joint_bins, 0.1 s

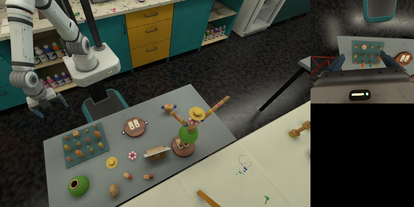R joints 39 16 118 0 46 -39, 404 -273 980, 0 0 -100, 0 100 0, 110. Torso joints 487. Base. Camera 1053 -91 1662, -47 33 -82, 56 83 1

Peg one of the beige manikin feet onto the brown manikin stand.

129 128 128 129 128 126 255 128 130 128 139
